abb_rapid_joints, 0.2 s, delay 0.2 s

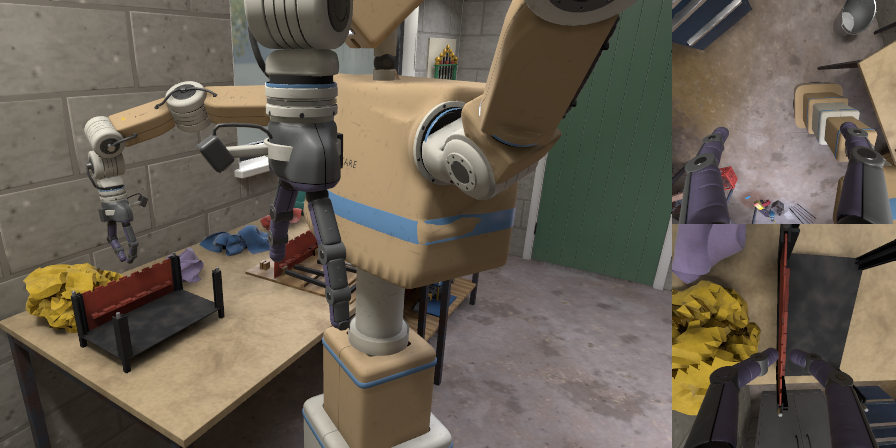R joints 93 39 -124 47 -69 28 -19, 448 -477 182, -5 7 -100, -49 87 8, 12, tips 0 -14 146, 0 14 147. L joints 158 42 -135 111 -84 45 -129, 320 361 469, 0 0 -100, 0 -100 0, 126, tips 0 75 146, 0 -74 147. Torso joints 633. Base. Camera 481 746 672, -42 -84 -34, -89 45 1
T_ROB_R: MoveAbsJ [93.0,39.2,-124.0,46.6,-68.7,27.6,-18.8], vmax, fine, tool0;
T_ROB_R: g_MoveTo 12.0;
T_ROB_R: Set_thumb [0.0,-14.4,145.7];
T_ROB_R: Set_index [0.0,14.2,146.6];
T_ROB_L: MoveAbsJ [157.9,42.2,-134.8,110.5,-83.8,44.6,-128.8], vmax, fine, tool0;
T_ROB_L: g_MoveTo 126.1;
T_ROB_L: Set_thumb [0.0,74.5,146.0];
T_ROB_L: Set_index [0.0,-74.0,146.6];
Set_torso [633.4];
Set_base [0.0,0.0,0.0];

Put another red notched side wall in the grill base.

T_ROB_R: MoveAbsJ [93.2,39.8,-123.7,47.3,-68.7,27.1,-18.7], vmax, fine, tool0;
T_ROB_R: g_MoveTo 12.4;
T_ROB_R: Set_thumb [0.0,-13.9,145.8];
T_ROB_R: Set_index [0.0,13.5,146.9];
T_ROB_L: MoveAbsJ [158.3,42.4,-134.6,111.1,-83.9,44.7,-128.4], vmax, fine, tool0;
Set_base [-6.8,-5.3,-0.7];
